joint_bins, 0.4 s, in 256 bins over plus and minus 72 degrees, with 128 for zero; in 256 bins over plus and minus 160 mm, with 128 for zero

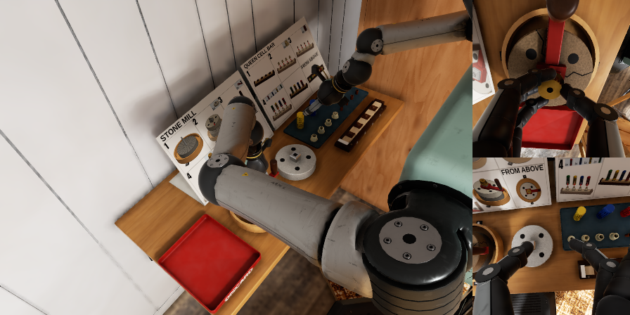R joints 49 67 -61 122 -60 -43 -144, 547 -309 239, 58 -1 -82, -2 -100 0, 49, tips 0 -34 145, 23 103 129, 0 32 147, -23 103 129. L joints 76 4 -97 63 -77 -9 150, 558 -6 132, 0 0 -100, -100 -2 0, 25, tips 0 20 144, 23 -3 144, 0 -23 146, -23 -9 147. Torso joints 904. Base. Camera 72 479 1038, 50 -44 -74, -75 -65 -13

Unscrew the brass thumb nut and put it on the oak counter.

128 128 128 128 128 128 128 99 128 128 128 128 128 128 128 128 128 128 128 128 128 128 128 128 128 128 125 48 128 143 134 128 128 128 128 118 131 128 116 133 128 128 128 128
